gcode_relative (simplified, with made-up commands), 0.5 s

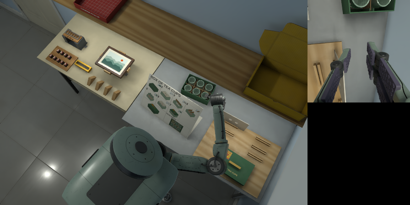R 760 -83 175, 38 5 -92, 91 14 39, 30. Base. Camera 58 -269 1763, 25 30 -92, 65 -76 -7

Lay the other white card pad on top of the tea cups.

G91 G1 X-26.1 Y-110.4 Z11.2 A1.5 B-5.6 C-0.8 S30.0
